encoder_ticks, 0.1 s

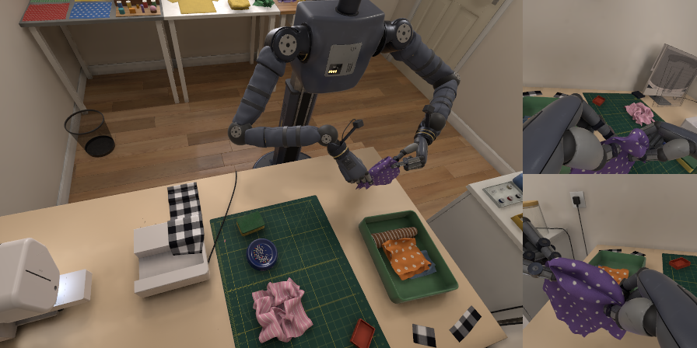R joints 29 35 -51 122 22 -54 80, 483 -3 946, 8 67 -74, 99 0 10, 0, tips 17 58 120, 15 72 125, 6 45 63, -10 43 56, -22 42 51. L joints 37 57 -55 118 67 -21 58, 494 73 1011, -4 -86 -51, -98 13 -14, 0, tips 13 -40 124, 16 -54 126, 6 -45 62, -10 -43 56, -22 -42 51. Torso joints 728. Base. Camera 874 -573 1677, -54 23 -81, 28 96 8
2374,2451,1463,3439,2295,1429,2956,0,17,58,120,15,72,125,6,45,63,-10,43,56,-22,42,51,2472,2700,1427,3392,2815,1812,2703,0,13,-40,124,16,-54,126,6,-45,62,-10,-43,56,-22,-42,51,728,0,0,2048

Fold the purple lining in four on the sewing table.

2406,2452,1451,3459,2297,1364,2938,0,17,67,116,18,56,121,6,45,63,-10,43,56,-21,42,51,2473,2701,1427,3392,2815,1812,2702,0,16,-50,121,19,-40,121,6,-45,63,-10,-43,56,-21,-41,52,728,0,0,2048
